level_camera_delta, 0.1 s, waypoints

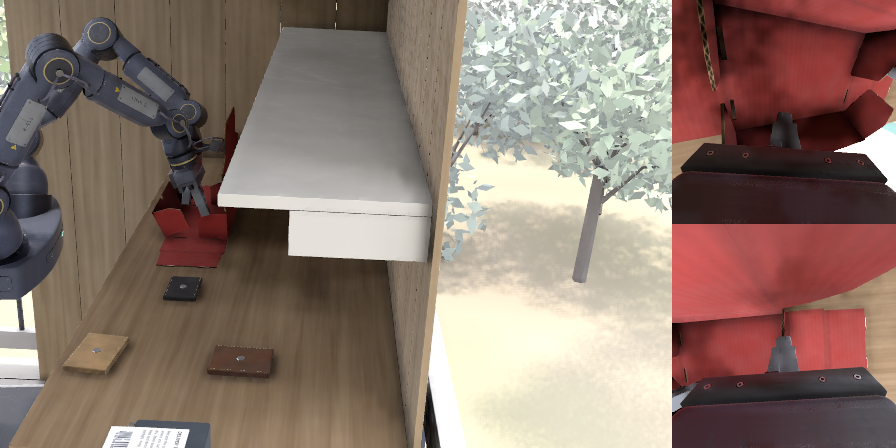R -278 759 1902, 35 94 0, 0 0 -100, 0. L -347 797 2059, -2 92 -40, -4 -40 -92, 0. Base. Camera 836, 2 38 93, 100 -5 0

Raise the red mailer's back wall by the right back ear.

R501508499499501502500 L555522498501500499501 B500500500
